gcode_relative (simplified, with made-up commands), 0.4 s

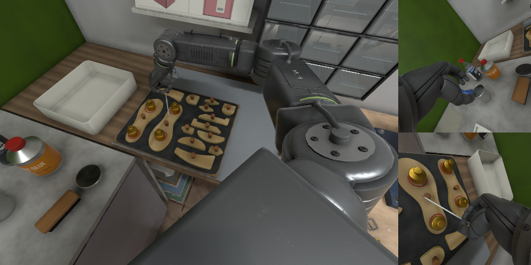R 580 -277 118, -4 -34 -94, 58 76 -30, 0, tips 14 33 91, 16 44 92, 6 37 59, -8 34 53, -18 33 48. L 400 339 282, 33 -9 -94, -91 24 -34, 30, tips 13 -18 105, 20 -61 106, 6 -61 106, -8 -34 55, -18 -33 50. Base. Head -40 56. Camera 108 -45 601, 43 -36 -83, -64 -77 0

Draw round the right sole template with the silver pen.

T1 G91 G1 X-16.1 Y63.8 Z8.5 A-11.1 B-5.2 C28.9 S0.0
T2 G91 G1 X0.0 Y0.3 Z-0.1 A0.0 B0.0 C0.0 S30.5
